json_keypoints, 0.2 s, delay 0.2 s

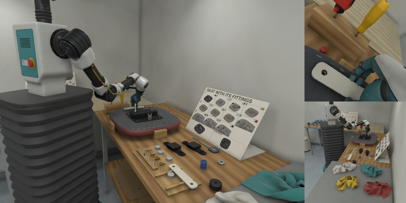R 581 -59 59, 0 0 -100, 52 85 0, 29, tips 15 24 124, 24 67 125, 6 68 125, -10 42 56, -22 42 51. Base. Camera -525 -902 473, 82 51 -26, 53 -85 2
{"arm": {"points": [580.9, -58.6, 178.9, 568.4, -79.6, 58.9, 593.7, -37.9, 58.9], "thumb": [15.0, 23.7, 124.1], "index": [24.2, 67.2, 125.4], "middle": [5.9, 67.7, 125.4], "ring": [-10.4, 41.9, 56.1], "little": [-21.7, 41.6, 51.1]}, "base": [0.0, 0.0, 0.000]}

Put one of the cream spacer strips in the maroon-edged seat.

{"arm": {"points": [579.9, -59.1, 175.9, 571.4, -73.7, 55.9, 589.0, -44.8, 56.0], "thumb": [17.0, 42.0, 119.4], "index": [22.9, 57.5, 122.7], "middle": [6.4, 58.0, 122.2], "ring": [-10.6, 42.1, 55.9], "little": [-21.3, 41.5, 51.0]}, "base": [-0.1, 0.0, 0.000]}
